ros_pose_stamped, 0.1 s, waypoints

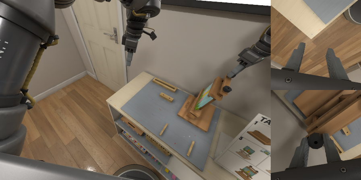R 597 -395 1072, 9 15 -98, -58 81 7, 29. L 581 113 1106, -4 19 -98, -100 -4 3, 43. Camera 129 12 1382, 68 11 -73, 15 -99 0
right_pose: {position: {x: 0.5965, y: -0.3949, z: 1.0717}, orientation: {x: -0.304, y: 0.949, z: 0.060, w: 0.065}}
right_gripper: {position: 0.0287}
left_pose: {position: {x: 0.5813, y: 0.1133, z: 1.1060}, orientation: {x: -0.717, y: 0.690, z: 0.080, w: 0.054}}
left_gripper: {position: 0.0425}

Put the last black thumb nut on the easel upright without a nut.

right_pose: {position: {x: 0.5956, y: -0.3941, z: 1.0707}, orientation: {x: -0.035, y: 0.995, z: 0.076, w: 0.045}}
right_gripper: {position: 0.0000}
left_pose: {position: {x: 0.5811, y: 0.1141, z: 1.1059}, orientation: {x: -0.717, y: 0.690, z: 0.080, w: 0.054}}
